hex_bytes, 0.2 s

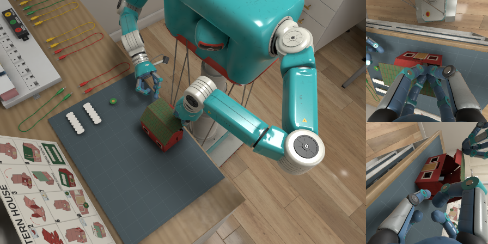R -67 943 606, 39 42 -82, -70 -44 -57, 6, tips 0 0 123, 19 0 91, 0 19 91, -19 0 91. L 35 881 487, -17 97 19, 98 18 -2, 3, tips 0 8 122, 6 0 123, 0 -8 123, -6 0 123. Base. Camera 1017, 3 88 47, 100 -4 0

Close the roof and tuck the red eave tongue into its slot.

800800800800800800F2D8008008008008008008008008008008008007E178C714800800800FFF800800800800800800800800800800800800800800800
